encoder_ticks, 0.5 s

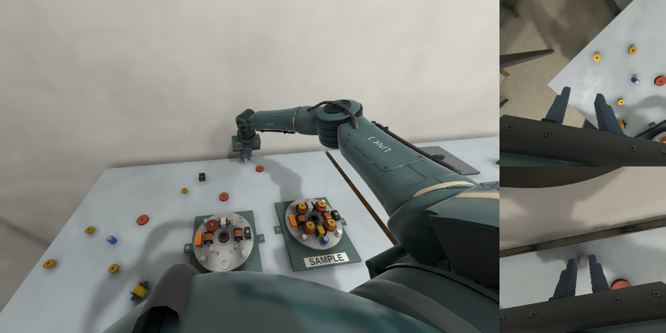R joints 88 21 -112 52 -86 61 -136, 651 -215 825, 22 -3 -97, -20 -98 -1, 20. L joints 104 84 -96 108 -86 97 -134, 381 429 980, 0 0 -100, 36 -93 0, 40. Torso joints 366. Base. Camera 107 -29 1300, 69 -26 -68, -35 -94 0
3047,2292,771,2635,1072,2738,496,20,3229,3000,953,3281,1067,3150,520,40,366,0,0,2048

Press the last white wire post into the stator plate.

3039,2287,771,2624,1071,2733,491,0,3229,3000,953,3281,1067,3150,520,40,366,0,0,2048
